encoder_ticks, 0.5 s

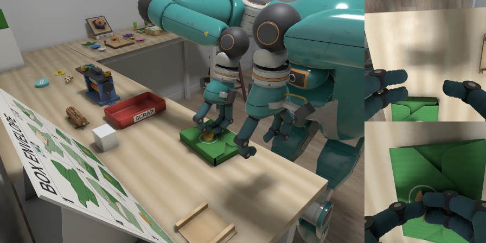R joints 125 58 -86 131 78 -84 -72, 441 -86 38, 32 -4 -95, -94 10 -33, 0, tips 0 -9 129, 12 5 130, -12 5 130. L joints 122 60 -73 109 -78 92 72, 470 93 99, 1 -1 -100, 100 -10 1, 40, tips 0 29 130, 12 -28 131, -12 -28 131. Torso joints 349. Base. Camera 844 329 436, -52 -68 -53, -77 64 -7
3466,2708,1064,3537,2933,1098,1227,0,0,-9,129,12,5,130,-12,5,130,3437,2726,1213,3294,1163,3094,2868,40,0,29,130,12,-28,131,-12,-28,131,349,0,0,2048

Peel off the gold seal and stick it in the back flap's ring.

3425,2713,1096,3379,3158,1118,1026,0,0,-7,128,12,5,129,-12,5,129,3434,2725,1212,3293,1161,3092,2867,40,0,29,130,12,-28,131,-12,-28,131,350,0,0,2048
